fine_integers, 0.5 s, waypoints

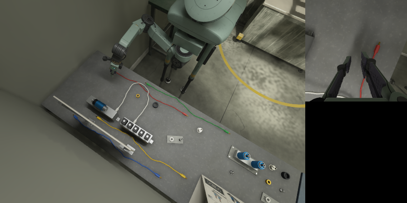R 594 -365 80, 22 -27 -94, -91 -39 -10, 27. Base. Camera 941 140 968, -34 -14 -93, -54 84 7
59402,-36511,7997,24918,-16700,5148,2747,0,0,0

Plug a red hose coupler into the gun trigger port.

54735,-40983,6717,22548,-20641,1592,2819,0,34,1
